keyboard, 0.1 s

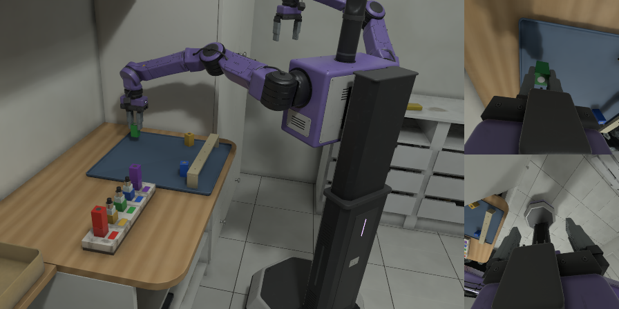R 241 286 1634, 0 100 0, 84 0 54, 94. L -346 627 1412, 0 100 0, 97 0 -23, 27. Base. Camera 704, 3 46 89, 100 -6 0

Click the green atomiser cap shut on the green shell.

L> d3 r5 s23 x9
